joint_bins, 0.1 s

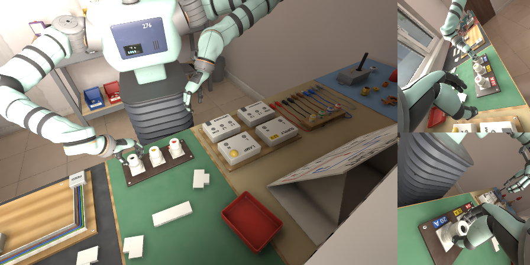R joints 73 53 -79 88 142 -75 -61, 448 -127 64, 0 0 -100, -48 87 0, 29, tips 12 19 104, 17 61 105, 3 60 105. L joints 98 77 -98 137 74 -43 54, 382 123 173, 1 0 -100, -61 79 -1, 43, tips 12 -12 104, 18 -68 105, 4 -68 105. Torso joints 266. Base. Camera 946 19 584, -71 13 -69, 27 96 -9

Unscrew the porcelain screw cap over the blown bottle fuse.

133 115 126 113 140 93 109 44 128 128 128 128 128 128 128 128 128 128 128 128 128 128 128 128 138 128 128 128 128 128 128 128 128 128 128 128 128 128
